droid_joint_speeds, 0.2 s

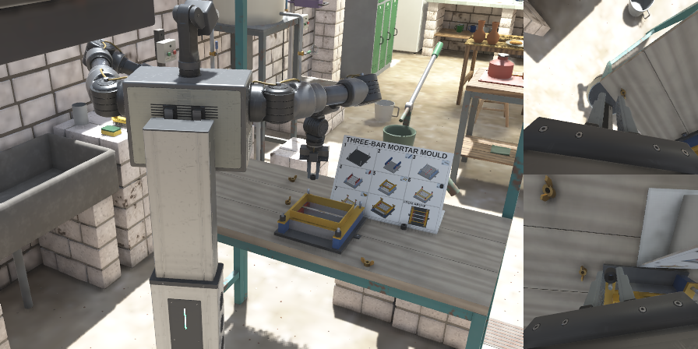R joints 88 52 -116 104 -63 -9 -35, 462 -382 982, 1 0 -100, -7 -100 0, 20. L joints 99 28 -115 129 -69 -6 26, 399 199 1073, 0 0 -100, 31 -95 0, 20. Torso joints 916. Base. Camera -1524 -359 1933, 90 8 -43, 10 -100 1

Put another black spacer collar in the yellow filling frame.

[0.15, 0.58, -0.26, 0.54, 0.09, -0.20, -0.12, 1.00, 0.01, 0.01, 0.00, 0.00, 0.00, 0.01, 0.00, 0.82, -0.005, 0.000, 0.000, 0.00]
